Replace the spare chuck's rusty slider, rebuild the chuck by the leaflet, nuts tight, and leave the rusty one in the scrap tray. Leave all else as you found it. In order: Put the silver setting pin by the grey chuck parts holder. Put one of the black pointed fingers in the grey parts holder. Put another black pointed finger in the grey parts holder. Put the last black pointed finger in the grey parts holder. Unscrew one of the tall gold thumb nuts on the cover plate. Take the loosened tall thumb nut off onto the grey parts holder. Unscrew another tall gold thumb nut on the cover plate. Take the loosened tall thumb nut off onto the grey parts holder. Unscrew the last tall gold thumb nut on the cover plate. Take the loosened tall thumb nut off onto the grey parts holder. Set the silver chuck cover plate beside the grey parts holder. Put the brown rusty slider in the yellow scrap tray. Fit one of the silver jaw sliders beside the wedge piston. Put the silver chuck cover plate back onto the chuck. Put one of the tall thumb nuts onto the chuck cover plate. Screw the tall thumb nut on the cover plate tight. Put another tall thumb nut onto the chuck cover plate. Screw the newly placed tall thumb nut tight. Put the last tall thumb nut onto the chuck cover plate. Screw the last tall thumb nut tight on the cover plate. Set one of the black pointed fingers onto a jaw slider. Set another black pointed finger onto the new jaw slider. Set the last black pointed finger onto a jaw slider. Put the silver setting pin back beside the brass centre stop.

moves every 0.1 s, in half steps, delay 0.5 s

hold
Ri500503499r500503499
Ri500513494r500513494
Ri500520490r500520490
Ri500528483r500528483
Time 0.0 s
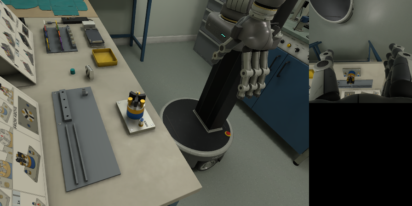C541 R574577382500600500535500406152t500408676i530590678m500590678r470590678e590462468

Ri500522485r500522485
Ri500512491r500512491
Ri500506494r500506494
hold
Rt500501500m500499500
R489498509500496500500t500509500m500491500
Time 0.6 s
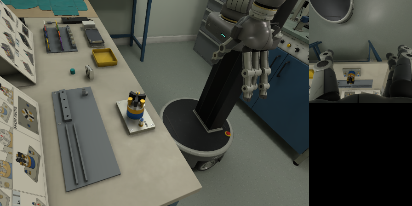C541 R574577382500600500535500406152t500407676i530615665m500590678r470615665e590462468

R470496522500490500500t500512500m500488500
R449494538500484500500t500511500m500489500
R434494551500480500500t500509499m500490499
R424492558500478500500t500507499m500489499
R420492562500476500500t500507499m500489499
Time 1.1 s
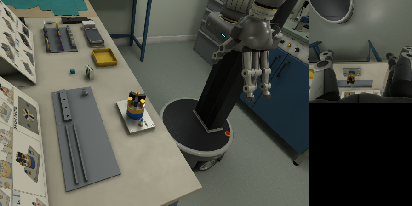C541 R574577382500600500535500406152t500408676i530619662m500589678r470619662e590462468

R418492560500474500500t500506500m500488500
R420492560502476500500t500507500m500487500
R420492558502476500500t500508500m500487500
R420492560500476500500t500509500m500488500
R420492558500476500500t500509500m500488497
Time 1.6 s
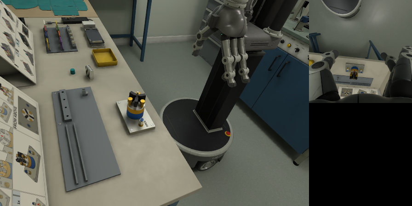C541 R557575395500600500552500414123t500424676i530619662m500570678r470619662e588460476

R424492556502476502500t500509500m500488492
R437494547502482502500t500510500m500487487
R456496533500488500500t500510500m500487486
R475498520500492500500t500510500m500489490
R490498507t500510498m500490495
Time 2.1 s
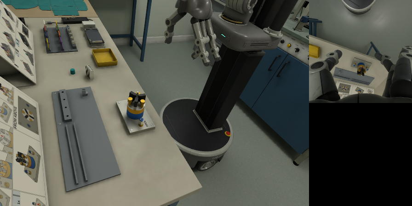C541 R534573412501600499571499430095t500434676i530619662m500552678r470619662e584458484

Rt500511491m500491498
Rt500512487m500487499
Rt500512484m500495500
Rt500512489m500495500
Rt500509494m500497500
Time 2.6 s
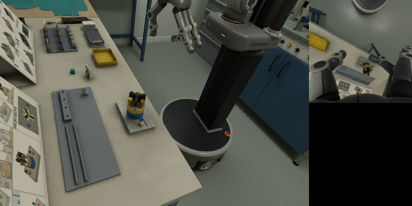C541 R522572422501600500580499440061t500447676i530619662m500531661r470619662e580459488

Rt500507498
Rt500505500 B502500501
Rt500505501m500499500 B510500508
Rt500506500 B524500519
Rt500506500 B538501530
